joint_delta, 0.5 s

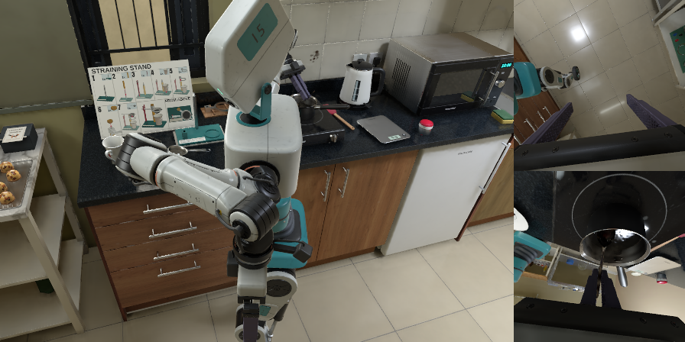R joints 27 128 -102 68 -50 103 -33, -157 -610 1077, -51 60 -61, -75 -66 -1, 9. L joints 125 14 55 118 49 93 36, 55 520 1172, 0 0 -100, 0 100 0, 128. Torso joints 398. Base. Camera 55 937 1850, 0 -79 -62, -100 -2 3

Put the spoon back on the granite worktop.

R534548443550479463482491 L500500499499499501501500 B500500500
